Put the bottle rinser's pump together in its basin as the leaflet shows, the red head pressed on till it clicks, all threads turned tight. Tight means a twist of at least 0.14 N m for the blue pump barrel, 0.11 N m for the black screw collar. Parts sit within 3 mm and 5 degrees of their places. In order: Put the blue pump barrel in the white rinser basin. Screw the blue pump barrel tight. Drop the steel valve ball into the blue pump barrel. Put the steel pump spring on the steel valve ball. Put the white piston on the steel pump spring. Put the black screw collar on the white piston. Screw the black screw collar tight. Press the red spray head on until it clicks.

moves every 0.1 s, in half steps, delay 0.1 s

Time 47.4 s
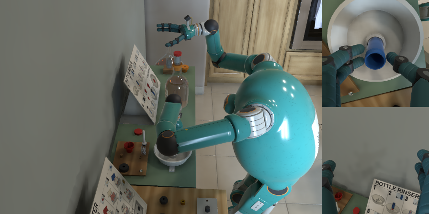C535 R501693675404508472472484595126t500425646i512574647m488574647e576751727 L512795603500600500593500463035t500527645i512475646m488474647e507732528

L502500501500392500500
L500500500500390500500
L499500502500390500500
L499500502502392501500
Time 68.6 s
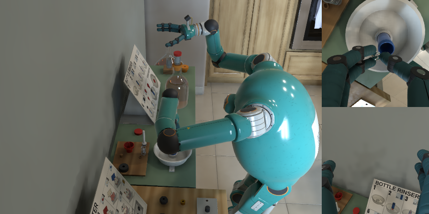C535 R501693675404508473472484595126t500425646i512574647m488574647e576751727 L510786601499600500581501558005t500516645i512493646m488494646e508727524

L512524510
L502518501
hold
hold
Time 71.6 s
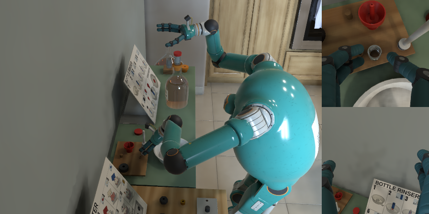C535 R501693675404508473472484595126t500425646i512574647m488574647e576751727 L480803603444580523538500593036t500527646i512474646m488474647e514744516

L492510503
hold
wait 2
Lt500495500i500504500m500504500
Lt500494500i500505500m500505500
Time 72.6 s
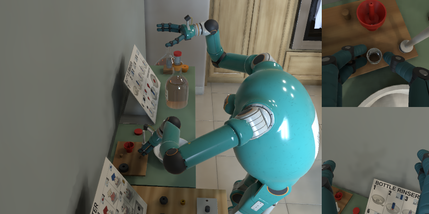C535 R501693675404508472472484595126t500425646i512574647m488574647e576751727 L478805604444579523538500593024t500521646i512479646m488479647e513744517

Lt500494500i500505500m500505500
Lt500499500i500505500m500501500
Lt500497499i500501500m500502499
Lt500494497i500502498m500505498
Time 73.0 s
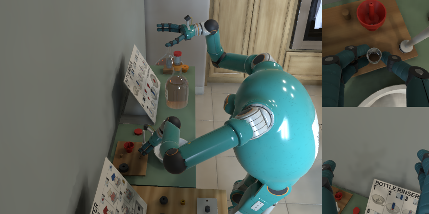C535 R501693675404508472472484595126t500425646i512574647m488574647e576751727 L478805604444579523538500593017t500517647i512483647m488482647e513744517

Lt500490496i500504498m500507498
Lt500490496i500506498m500508498
L500498500
L500484500i500507498m500508497
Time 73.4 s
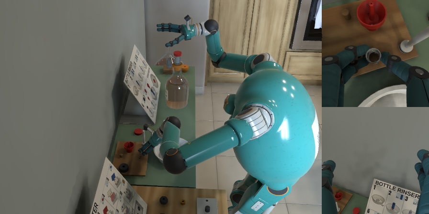C535 R501693675404508472472484595126t500425646i512574647m488574647e576751727 L478805604444579523538500593015t500515645i512483646m488482647e513744517

L504464501500504500500
L524444500500516497500
L548430496497528495500
L570434494495540493500
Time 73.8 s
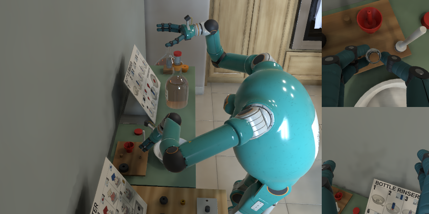C535 R501693675404508472472484595126t500425646i512574647m488574647e576751727 L481797604446580526543500590015t500515645i512483646m488483647e513740515

L583448495495548490500
L589454494493550489500
L588456496492546491500e516446475
L568472497494534495500
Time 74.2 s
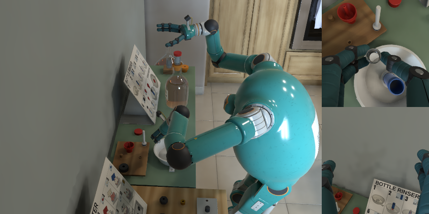C535 R501693675404508472472484595126t500425646i512574647m488574647e576751727 L498784603461584538570500571015t500515645i512483646m488483647e517728506

L544490498497520497500
L534498500498514496500e503508497
L531496500497512497500e503554497
L524506500498510499500e505578497
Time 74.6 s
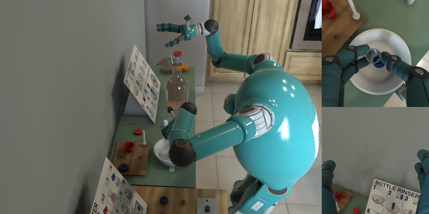C535 R501693675404508472472484595126t500425646i512574647m488574647e576751727 L510781602471586542582500557015t500515645i512483646m488483647e519724504

L510522498e507558498
L500520500498502499500e503528500
Le500506500
L500502500500500500500
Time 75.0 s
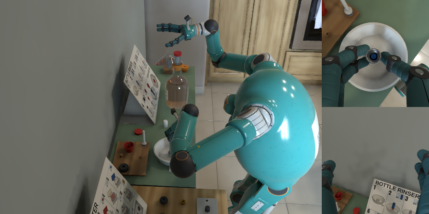C535 R501693675404508472472484595126t500425646i512574647m488574647e576751727 L513783602474587542585500553015t500515645i512483646m488483647e520736503

hold
L502500501
L507500516500508506500e500566518
L509498523502510510500e517658541
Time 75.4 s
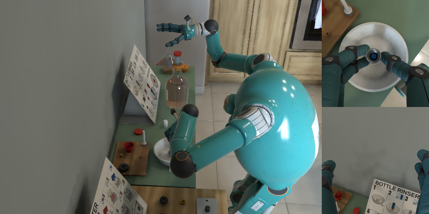C535 R501693675404508472472484595126t500425646i512574647m488574647e576751727 L513784602474587542585500553015t500515645i512483646m488483647e520736503

L500500500503498505500e555706550
L493500486502492504500e570682560
L495502490502496504500e567640573
L498504496500498503500e559608576
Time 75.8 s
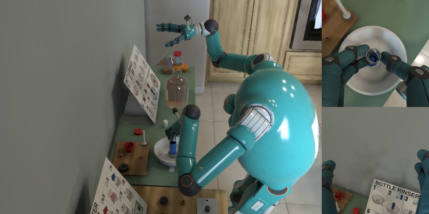C535 R501693675404508472472484595126t500425646i512574647m488574647e576751727 L513783603471585545586502552015t500515645i512483646m488483647e529772514

L501508496e539560547
L501510498e515516507
L500510500500498500500e502496488
L500510500e497490485
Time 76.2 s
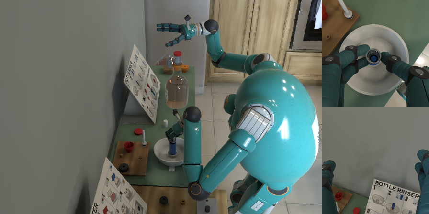C535 R501693675404508472472484595126t500425646i512574647m488574647e576751727 L513784602470584545585503552015t500515645i512483646m488483647e538787523

L500510500e497488482
L501512498e499490483
L500498500e501504508
hold
